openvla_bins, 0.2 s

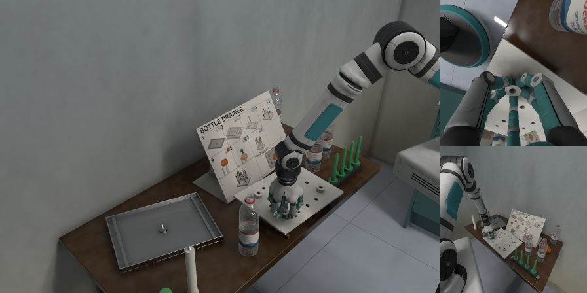R 212 217 1342, 5 77 64, -36 -58 73, 23, tips 0 -18 145, 17 -4 145, 10 16 146, -12 18 147, -20 -6 147. Base. Camera 997, -2 -84 -54

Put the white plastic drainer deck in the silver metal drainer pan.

128 127 127 128 128 128 14 128 128 128 128 128 128 128 128 128 128 128 128 128 128 128 128 128 128
